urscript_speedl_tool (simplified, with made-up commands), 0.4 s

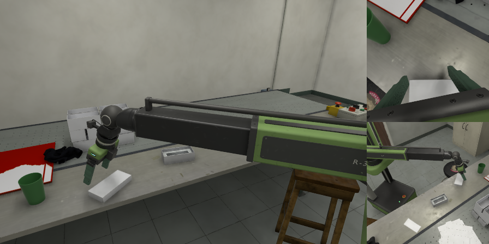R -320 493 688, -38 92 13, 30 -1 95, 92. Camera 560, 0 39 92, 100 0 0

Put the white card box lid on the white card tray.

speedl(in_tool([-0.032, -0.045, 0.007, 0.23, -0.20, -0.63]), a=5)
rq_move(42)
